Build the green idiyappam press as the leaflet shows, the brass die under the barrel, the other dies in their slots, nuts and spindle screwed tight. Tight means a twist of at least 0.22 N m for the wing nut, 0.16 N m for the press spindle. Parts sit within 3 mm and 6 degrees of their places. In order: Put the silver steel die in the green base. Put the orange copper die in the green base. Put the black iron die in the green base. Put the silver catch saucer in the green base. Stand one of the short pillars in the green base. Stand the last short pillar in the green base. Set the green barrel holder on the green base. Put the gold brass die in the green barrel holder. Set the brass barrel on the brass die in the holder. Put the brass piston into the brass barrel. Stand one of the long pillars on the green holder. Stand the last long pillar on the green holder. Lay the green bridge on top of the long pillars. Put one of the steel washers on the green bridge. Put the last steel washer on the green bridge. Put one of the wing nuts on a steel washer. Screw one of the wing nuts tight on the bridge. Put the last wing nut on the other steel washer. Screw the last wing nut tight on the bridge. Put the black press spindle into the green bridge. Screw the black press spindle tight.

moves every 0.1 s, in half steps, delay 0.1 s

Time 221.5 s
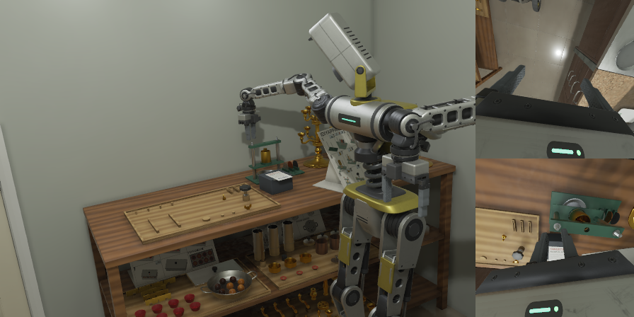C516 R502638802500600500575500566029e567573771 L592623523500600500541500409110e662564540

R448496417500532500500
R440500405500532500500
R439502403500532500500
R440506405498530501500e460528496
R441510407498530501500
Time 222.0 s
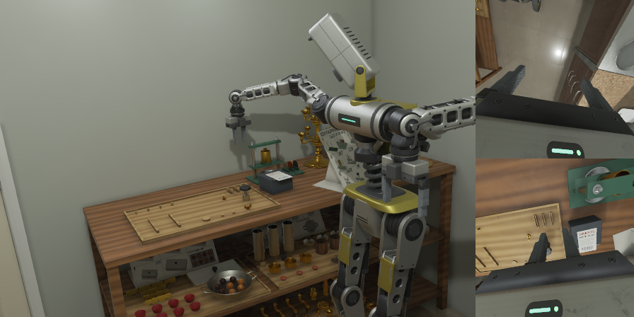C516 R487638778500600501591500542029e559576770 L592623523500600500541500409110e662564540

R444526409498528501500
R448546417500524500500
R453568427500518500500
R462584439498514501500
R469594449498510501500
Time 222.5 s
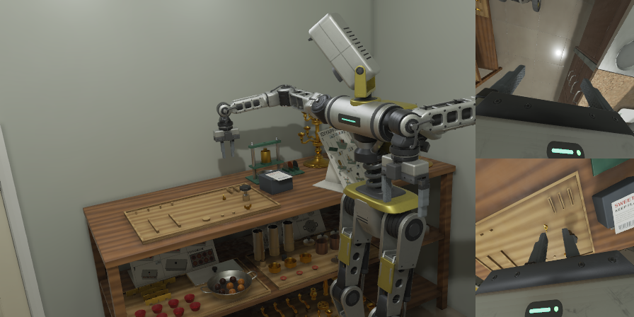C516 R474652758500600500597500523029e545587766 L592623523500600500541500409110e662564540

R472596454500508500500
R472598454500506500500
R472594458501506502500
R480576470501504502500
R489556483
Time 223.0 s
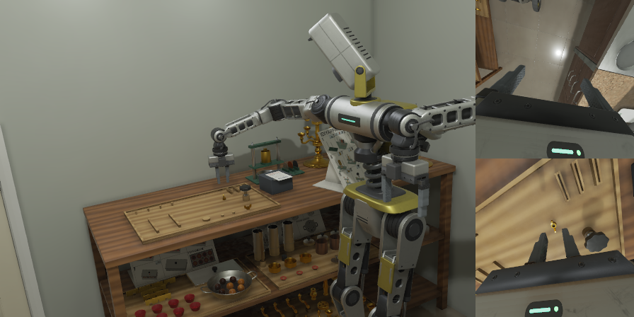C516 R467677746500600500598500517029e535600760 L592623523500600500541500409110e662564540

R497530495
hold
R500500500500502500500
R500498500
hold
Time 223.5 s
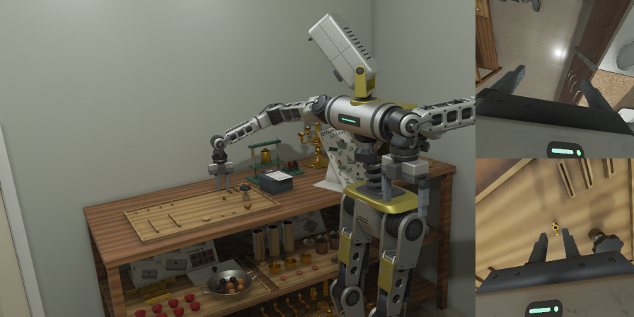C516 R467681746500600500599500516029e534602759 L592623523500600500541500409110e662564540

hold
hold
R500520500500492500500
R503538501500486500500
R503544501500488500500
R503536501500492500500
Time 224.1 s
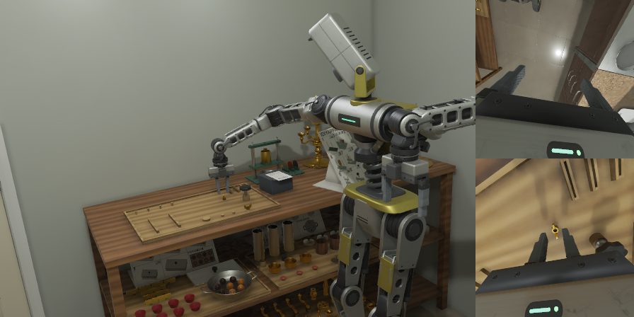C516 R467687746500600500597500523029e533605757 L592623523500600500541500409110e662564540

R503530501
R500524500
R499514498
hold
hold
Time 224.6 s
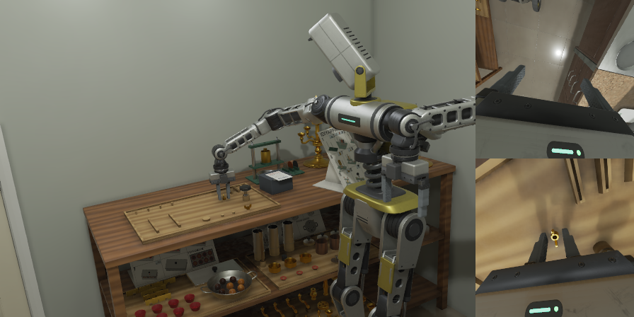C516 R467692746500600500597500525029e532607756 L592623523500600500541500409110e662564540

R501500502500500500477
hold
hold
hold
R500496500
R499474498
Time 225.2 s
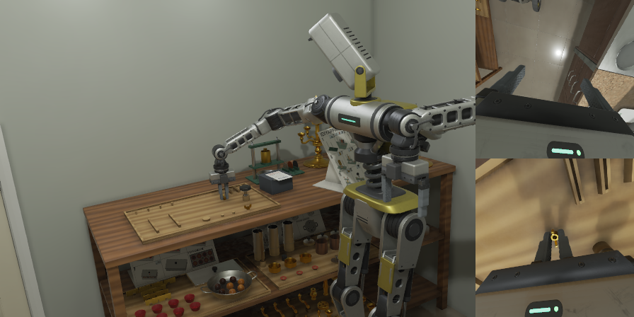C516 R467692746500600500597500525014e533607756 L592623523500600500541500409110e662564540

R499452498
R500446500
R500454500
R500474500
hold
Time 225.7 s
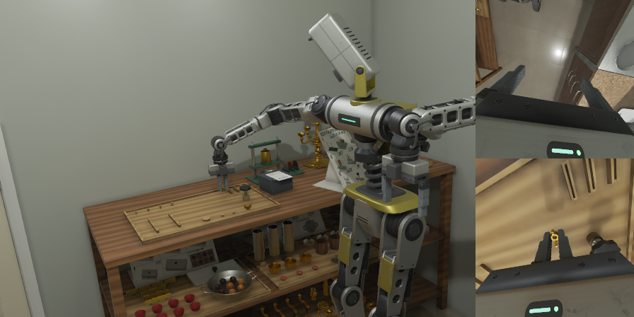C516 R467680746500600500597500525014e534602759 L592623523500600500541500409110e662564540

hold
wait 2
R520486521500498500500
R544474542500496500500
R563462562498494501500
R572458569498494501500
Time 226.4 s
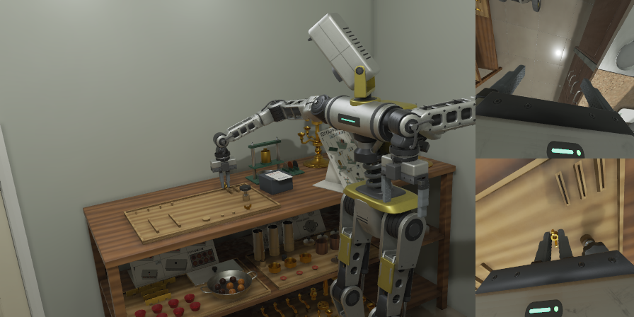C516 R473677752500600500596500527014e541593764 L592623523500600500541500409110e662564540

R575456571500496500500
R577456571502496499500e559424519
R575456571499494498500
R573456572499494498500
R576456573500494500500
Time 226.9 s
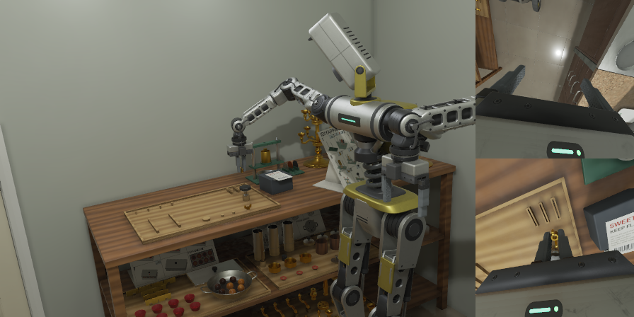C516 R493665771499600500595501532014e558572769 L592623523500600500541500409110e662564540

R575456572500494500500
R575456572
R575456572499496498500
R576456573500494500500e562478497
R573456572500494500500e561486496
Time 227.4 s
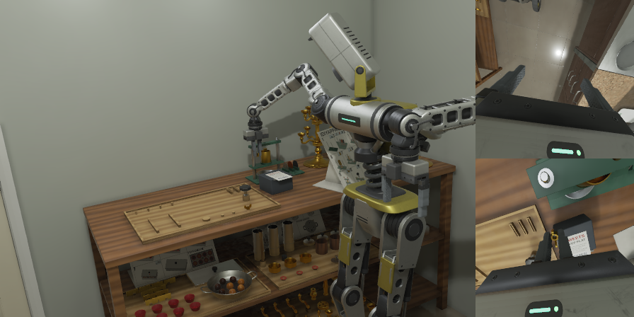C516 R514653790499600500593501536014e574562768 L592623523500600500541500409110e662564540

R575456572502494499500e554490495
R575456572501494497500
R573456572499494498500
R571462567500496500500
R553482551500496500500
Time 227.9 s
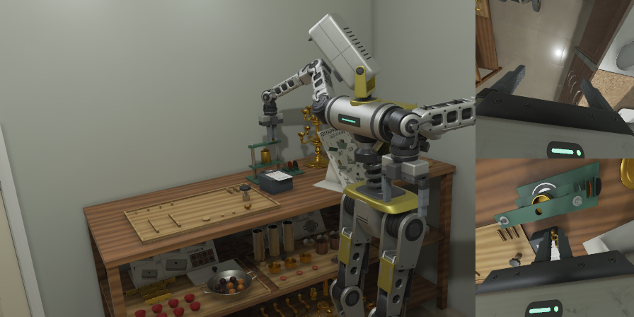C516 R533642809500600499591501541014e586560767 L592623523500600500541500409110e662564540

R532500531
R512508514
hold
hold
hold
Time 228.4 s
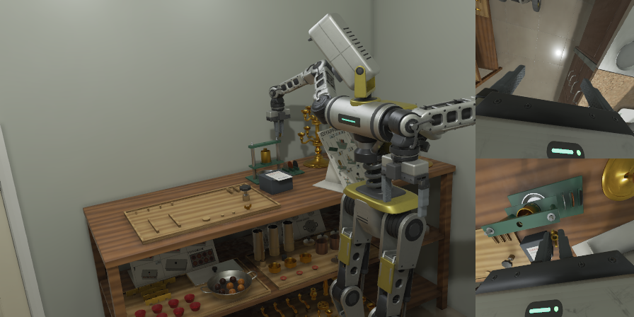C516 R540641815500600500591501542014e588561767 L592623523500600500541500409110e662564540

R491498518502500499500
R483498536
R483502533
R488508520
R496508509
